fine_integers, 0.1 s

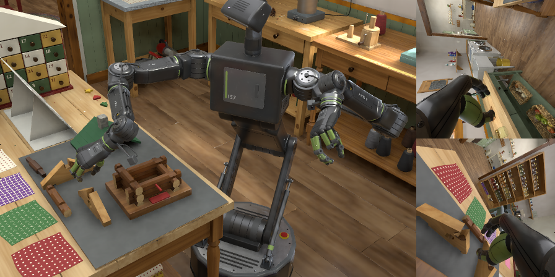R 611 -360 129, -13 -44 -89, 88 -47 10, 34, tips 15 22 125, 24 71 126, 6 71 125, -10 40 66, -21 39 60. L 443 395 310, 35 61 -71, -86 50 0, 35, tips 15 -22 124, 24 -72 126, 6 -72 125, -10 -40 66, -21 -39 59. Base. Camera 1560 492 1049, -77 -34 -54, -40 92 0
61066,-36046,12894,23987,13942,-4953,3406,1468,2231,12455,2408,7133,12568,588,7142,12547,-978,3998,6593,-2106,3887,5987,44347,39495,31039,-12047,20970,4988,3508,1479,-2190,12418,2351,-7159,12550,638,-7238,12503,-996,-4022,6606,-2104,-3919,5940,0,0,0

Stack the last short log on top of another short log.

63020,-39600,11347,23752,14069,-4393,3397,1461,2178,12451,2412,7137,12566,585,7184,12546,-981,4002,6579,-2113,3895,5938,44354,39503,31028,-12052,20969,4989,3492,1501,-2153,12428,2353,-7155,12552,693,-7300,12511,-998,-4020,6616,-2062,-3897,5964,1,3,5
